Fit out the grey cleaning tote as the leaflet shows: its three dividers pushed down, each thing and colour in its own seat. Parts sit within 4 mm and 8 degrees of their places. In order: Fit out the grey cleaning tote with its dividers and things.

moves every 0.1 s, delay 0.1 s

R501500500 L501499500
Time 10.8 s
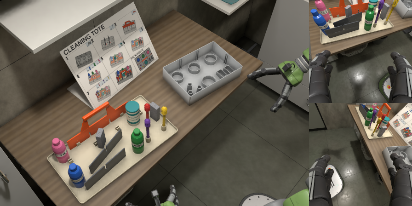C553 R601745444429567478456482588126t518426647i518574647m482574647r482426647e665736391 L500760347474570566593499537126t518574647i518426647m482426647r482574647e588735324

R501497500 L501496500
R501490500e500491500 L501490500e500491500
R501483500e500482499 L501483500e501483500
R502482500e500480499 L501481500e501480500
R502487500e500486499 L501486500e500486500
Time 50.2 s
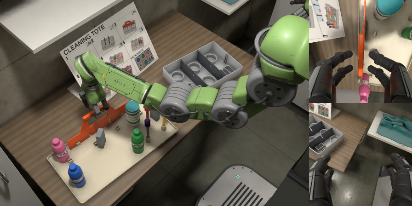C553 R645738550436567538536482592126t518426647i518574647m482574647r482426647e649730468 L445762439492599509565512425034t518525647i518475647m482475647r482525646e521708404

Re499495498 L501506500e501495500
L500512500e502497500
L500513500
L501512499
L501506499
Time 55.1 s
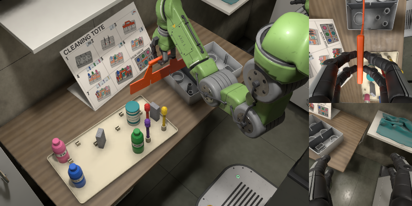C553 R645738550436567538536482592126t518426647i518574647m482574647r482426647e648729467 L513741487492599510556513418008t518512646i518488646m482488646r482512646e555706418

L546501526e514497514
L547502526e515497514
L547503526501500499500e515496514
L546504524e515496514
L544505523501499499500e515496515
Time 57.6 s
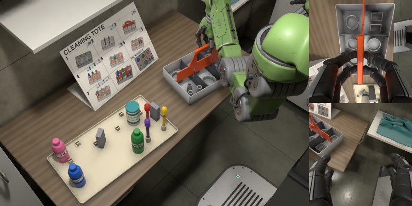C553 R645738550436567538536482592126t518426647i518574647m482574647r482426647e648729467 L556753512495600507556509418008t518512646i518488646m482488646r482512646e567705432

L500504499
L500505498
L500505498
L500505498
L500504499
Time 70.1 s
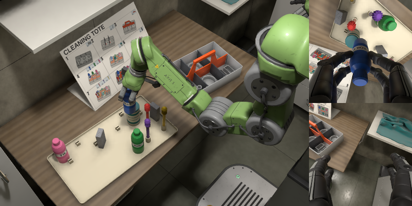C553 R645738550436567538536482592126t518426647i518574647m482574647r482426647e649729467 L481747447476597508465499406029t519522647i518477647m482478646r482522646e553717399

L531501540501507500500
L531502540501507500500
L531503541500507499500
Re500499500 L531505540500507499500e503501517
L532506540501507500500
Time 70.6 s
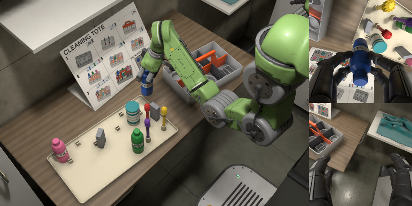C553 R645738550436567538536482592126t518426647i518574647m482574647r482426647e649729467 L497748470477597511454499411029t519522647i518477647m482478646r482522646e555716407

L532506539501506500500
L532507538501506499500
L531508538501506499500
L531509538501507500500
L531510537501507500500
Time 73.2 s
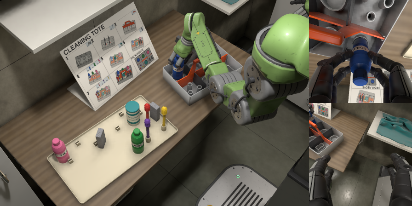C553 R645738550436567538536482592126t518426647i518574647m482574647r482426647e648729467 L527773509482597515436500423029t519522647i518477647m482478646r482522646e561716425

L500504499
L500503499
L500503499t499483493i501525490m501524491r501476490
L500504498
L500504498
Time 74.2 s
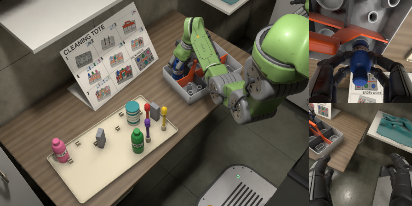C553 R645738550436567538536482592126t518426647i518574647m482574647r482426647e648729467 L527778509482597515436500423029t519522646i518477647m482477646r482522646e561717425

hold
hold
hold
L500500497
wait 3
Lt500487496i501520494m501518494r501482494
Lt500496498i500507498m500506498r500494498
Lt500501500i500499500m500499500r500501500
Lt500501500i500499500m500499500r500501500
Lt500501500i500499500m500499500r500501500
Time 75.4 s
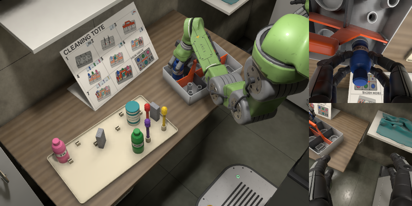C553 R645738550436567538536482592126t518426647i518574647m482574647r482426647e648729467 L527778509482597515436500423033t519524647i518475647m482475646r482524646e561717425

Lt500502500i500498500m500498500r500502500
L500500499t500506500i500495500m500495500r500505500
Lt500508500i500492499m500492500r500509500
Li500494499r500506500
Li500497500m500497500
L500498499
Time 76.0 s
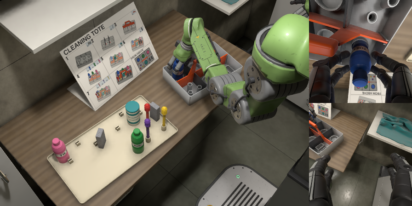C553 R645738550436567538536482592126t518426647i518574647m482574647r482426647e648729467 L527779509482597515436500423049t519532647i518468646m482468646r482532646e561717425

L500492499
L500484498
L500475498
L500470499
L500469499
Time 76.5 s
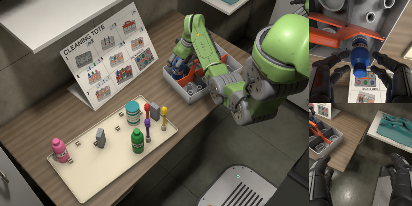C553 R645738550436567538536482592126t518426647i518574647m482574647r482426647e648729467 L527771509482597515436500423049t519533647i518467647m482467646r482532646e561716425

L498472497500500500500t500503500i500497500m500497500r500503500
L491477489501499501500t500505500i500495500m500495500r500506500
L483483481501498501500m500495500
Re500499500 L474486472501497501500e494507485
L468486466501496502500
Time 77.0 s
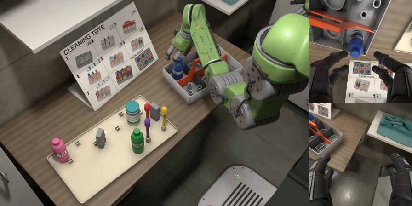C553 R645738550436567538536482592126t518426647i518574647m482574647r482426647e648729467 L522759503480597516437500422058t519537646i518463647m482463646r482537646e559715421

L464489463501496502500
L462492463501496502500
L461494463501495503500
L461496463502495503500
L460498463501495503500
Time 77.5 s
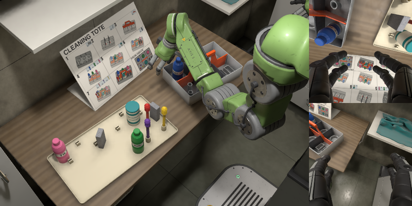C553 R645738550436567538536482592126t518426647i518574647m482574647r482426647e648729467 L503754484475595518444501417059t519537646i518463647m482462646r482538646e556719409

L459499463501495503500
L460500464501496503500
L460501464501496503500
L460501464501495503500
L459501464501495503500
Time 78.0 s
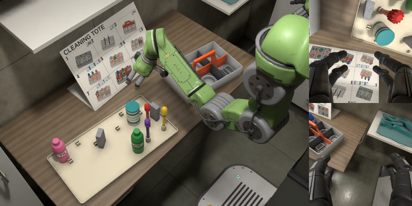C553 R645738550436567538536482592126t518426647i518574647m482574647r482426647e648729467 L483754467470594518450500414059t519537646i518463647m482462646r482538646e553720404

L459501464501495503500
L460501465501495503500
L460501465501496503500
L460501465501496503500
L460501464501495504500
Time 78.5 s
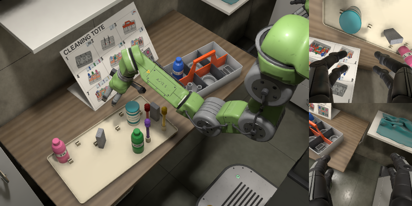C553 R645738550436567538536482592126t518426647i518574647m482574647r482426647e648729467 L459755446464592517458500409059t519537646i518463647m482462646r482538646e544720398

L460502464501495504500
L460501465501495504500
L460501465501495503500
L460501465501495503500
L460502466501496503500
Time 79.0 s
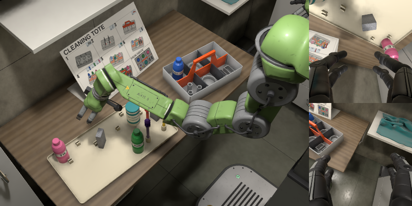C553 R645738550436567538536482592126t518426647i518574647m482574647r482426647e648729467 L437756427458590515466500406059t519537646i518463647m482462646r482538646e533717394

L460503466501496504500
L461502467501495504500
L466503470500496503500
L472504475500497503500
L481507483500497502500
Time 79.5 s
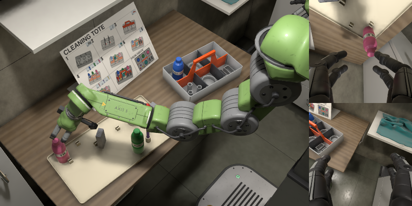C553 R645738550436567538536482592126t518426647i518574647m482574647r482426647e648729467 L417758409453587513472500404059t519537646i518463647m482462646r482538646e521712389

L489508490
L495505496500499501500
hold
hold
L502499500
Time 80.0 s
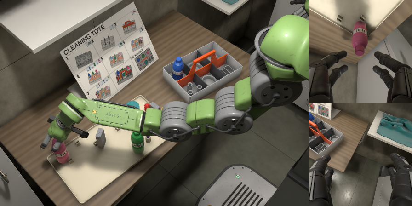C553 R645738550436567538536482592126t518426647i518574647m482574647r482426647e648729467 L412761405452587512475500403059t519537646i518463647m482462646r482538646e519711389

L502500500
L502506501
L502513501
L502521501
L501526500501500501500
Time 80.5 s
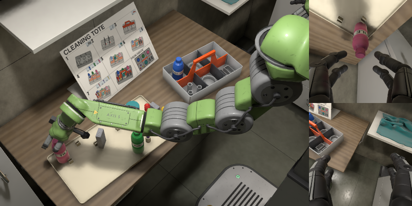C553 R645738550436567538536482592126t518426647i518574647m482574647r482426647e648729467 L412765406452587512475500403059t519537646i518463647m482462646r482538646e519712389

L501528500
L501526499
L502521499500500500500
L502514499
L501507499
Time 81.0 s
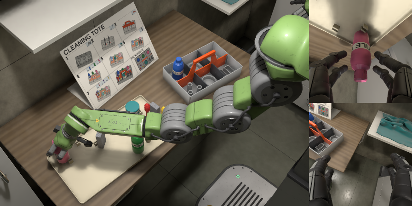C553 R645738550436567538536482592126t518426647i518574647m482574647r482426647e648729467 L412777406451586513475500403059t519537646i518463647m482462646r482538646e519714389

hold
L501499500
Lt500497500i500503500m500503500r500497500
Lt500492500i500508500m500508500r500492500
Lt500488500i500512500m500512500r500488500
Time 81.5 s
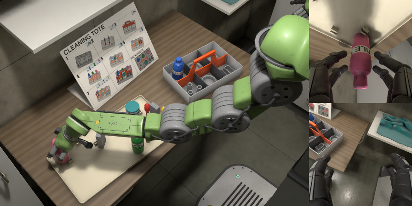C553 R645738550436567538536482592126t518426647i518574647m482574647r482426647e648729467 L413779406451586513475500403053t519534647i518465647m482465646r482535646e519714389

Lt500488500i500512500m500512500r500488500
Lt500489500i500512500m500512500r500488500
Lt500498499i500503499m500503499r500498499
Lt500493497i500511496m500511496r500490497
Lt499487495i500520492m500521492r500481493
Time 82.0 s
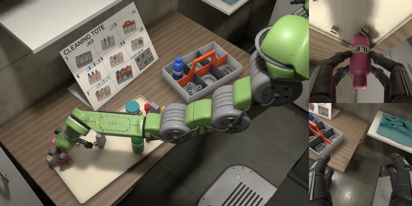C553 R645738550436567538536482592126t518426647i518574647m482574647r482426647e648729467 L413779406451586513475500403034t519525646i518475647m482475646r482526646e519714389

Lt499484494i500523491m500523491r500477491
Lm500522492r500478492
L501497499i500521492
L500491499t500485495m500521493
L500484500
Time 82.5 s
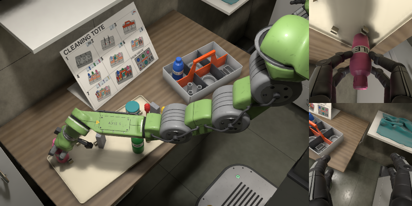C553 R645738550436567538536482592126t518426647i518574647m482574647r482426647e648729467 L412778406451586513475500403031t519524646i518476646m482476646r482524646e519714389

L503479502500501500500
L508478506500502500500
L515480515500504500500
L522484524500506500500
Re500499500 L529486532500508500500e520514508
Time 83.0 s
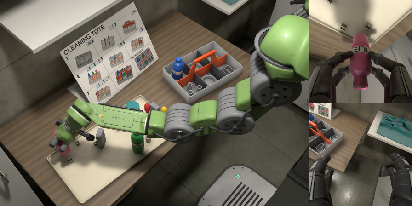C553 R645738550436567538536482592126t518426647i518574647m482574647r482426647e648729467 L418769412452586515470500405031t519523646i518476646m482476646r482524646e524716390

L533487537500510500500
L535488539500511500500
L535488540500511500500
L536488540501510500500
L536488540501510500500
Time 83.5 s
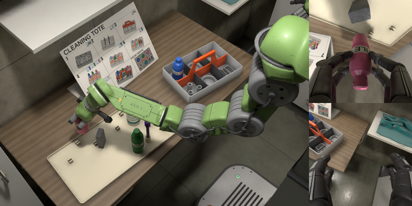C553 R645738550436567538536482592126t518426647i518574647m482574647r482426647e648729467 L436763433455586524453500412031t519523646i518476646m482476645r482524646e536721395

L536489540500511500500
L536490540500511499500
L536490539501511499500
L536490539501511500500
L536490540500511500500
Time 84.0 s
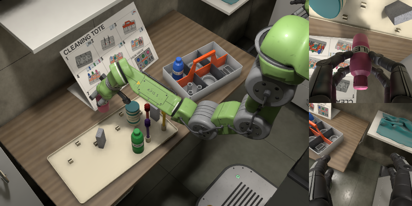C553 R645738550436567538536482592126t518426647i518574647m482574647r482426647e648729467 L455758455460586532437500423031t519523646i518476646m482476645r482524646e545723398

L536490540500511500500
L536491538501511499500
L536491538501511499500
L537491538500511500500
L537491538500511500500
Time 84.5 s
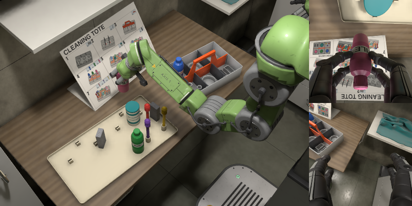C553 R645738550436567538536482592126t518426647i518574647m482574647r482426647e648729467 L474753477467586539423499437031t519523646i518476646m482476645r482524646e549722404

L537491538501511500500
L537492537501510499500
L538493536501510499500
L539493536501511500500
L540494535500512500500
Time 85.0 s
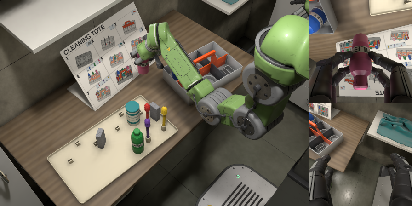C553 R645738550436567538536482592126t518426647i518574647m482574647r482426647e648729467 L494749498476586545412500453031t519523646i518476646m482476645r482524646e553720411

L540495534500512500500
L541496533501511499500
L542498531500511499500
L543499529500512500500
L545501527500512500500
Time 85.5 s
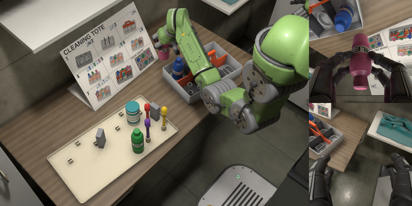C553 R645738550436567538536482592126t518426647i518574647m482574647r482426647e648729467 L516749517486586548404499472031t519523646i518476646m482476645r482524646e556717419

L547503524500512499500
L548504522500513499500
L548507520500513500500
L548508518500512500500
L549510516500512499500
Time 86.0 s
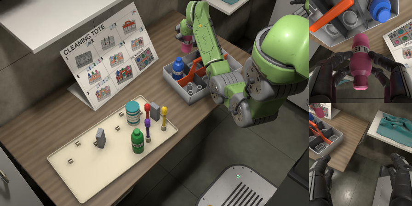C553 R645738550436567538536482592126t518426647i518574647m482574647r482426647e648729467 L542752530497587549400499495031t519523646i518476646m482476645r482524646e562716426

L549511514500512499500
L546512512500512500500
L542513510500511500500
L534514507500508499500
L524516504500506499500
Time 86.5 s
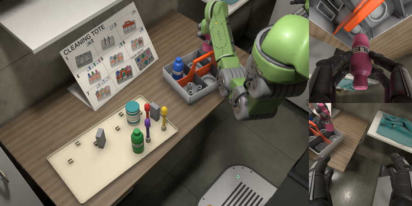C553 R645738550436567538536482592126t518426647i518574647m482574647r482426647e648729467 L566760537507588548401500514031t519523646i518476646m482476645r482524646e569715431

L512519501
L502521499500501500500
L499521497
L499515498
L500508498
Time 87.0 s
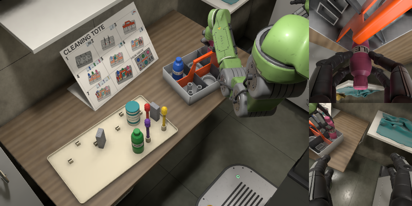C553 R645738550436567538536482592126t518426647i518574647m482574647r482426647e648729467 L569770538509588547402500518031t519523646i518476646m482476645r482524646e569716431

hold
L500499498
hold
hold
L499500498500500501500
L499501498499500501500
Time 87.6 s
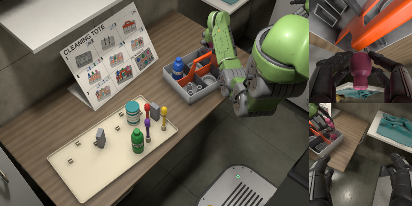C553 R645738550436567538536482592126t518426647i518574647m482574647r482426647e648729467 L568772538508588547402500517031t519523646i518476646m482476645r482524646e569717431

L500502498
L500502498
L500503498
L500503498
L500503498
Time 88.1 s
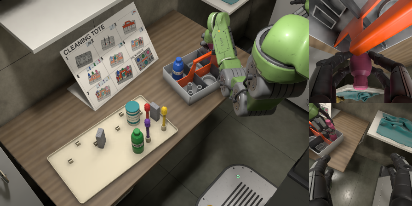C553 R645738550436567538536482592126t518426647i518574647m482574647r482426647e648729467 L568774537508588546402500517031t519523646i518476646m482476645r482524646e569717431

L500504498
L500504498
L500503499
L500502499
L500503499
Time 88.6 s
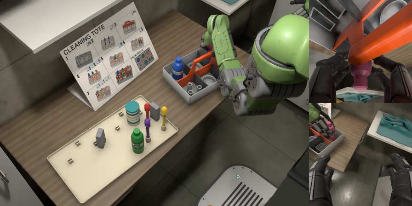C553 R645738550436567538536482592126t518426647i518574647m482574647r482426647e648729467 L568777537508588546402500517031t519523646i518476646m482476645r482524646e569717431

L500504498
L500503498
L500503498
L500503499
hold
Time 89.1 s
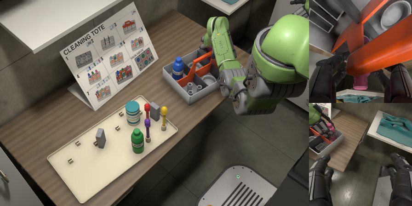C553 R645738550436567538536482592126t518426647i518574647m482574647r482426647e648729467 L568779537508588546402500517031t519523646i518476646m482476645r482524646e569717431

hold
L500499498
hold
Lt499489496i500516495m500515495r500483494
Lt500496499i500506499m500505499r500494499
Lt500501500i500499500m500499500r500501500
Lt500501500i500499500
L500500498t500502500i500499500m500499500r500502500
Lt500502500i500498500m500499500r500502500
Lt500506500i500494500m500495500r500506500
Lt500507500i500493500m500492500r500507500
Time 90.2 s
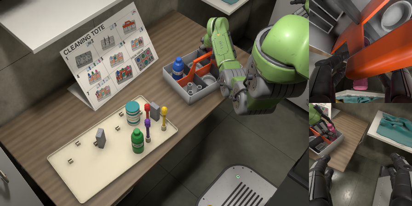C553 R645738550436567538536482592126t518426647i518574647m482574647r482426647e648729467 L568780537508588546402500517040t519528646i518472646m482472646r482528646e569717431

Lr500505500
Lm500497500
L500498499
L500491499t499500501m500500501r500500501
L500483499
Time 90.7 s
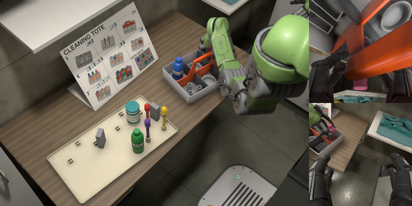C553 R645738550436567538536482592126t518426647i518574647m482574647r482426647e648729467 L568778537508588546402500517050t519533646i518467646m482466646r482533646e569717431

L500476499
L500471499
L501469499
L501468499
L496474493499500501500
